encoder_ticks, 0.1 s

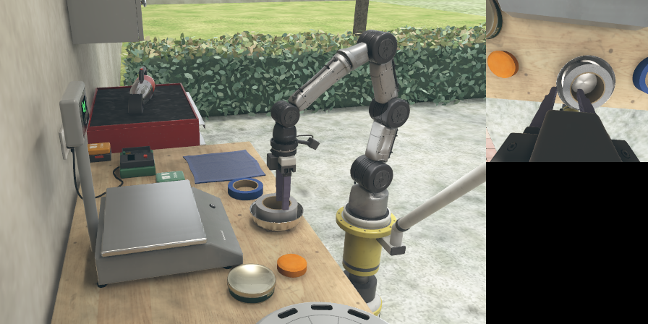R joints -10 -11 23 113 0 55 10, 280 48 92, 0 0 -100, 0 -100 0, 40. Camera 626 1058 659, -21 -89 -39, -97 23 0
1939,1924,2308,3339,2049,2671,2156,40

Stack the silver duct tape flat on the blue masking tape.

1940,1924,2312,3342,2050,2663,2154,41
